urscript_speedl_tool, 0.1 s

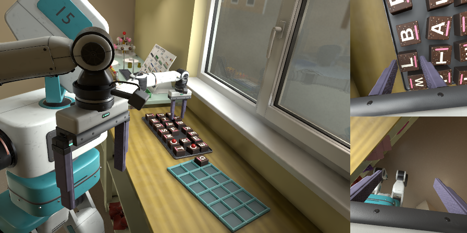R -118 356 435, 0 100 0, -49 0 -87, 128. L 84 685 1482, 0 100 0, -91 0 -41, 56. Base. Camera 726, 4 42 91, 99 -10 0

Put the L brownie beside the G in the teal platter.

speedl(in_tool([0.000, 0.000, 0.000, 0.00, 0.00, 0.00]), a=5) # right
rq_move(0) # right
speedl(in_tool([0.005, 0.001, 0.025, 0.00, 0.00, -0.04]), a=5) # left
rq_move(143) # left
set_base([0.000, 0.000, 0.00])
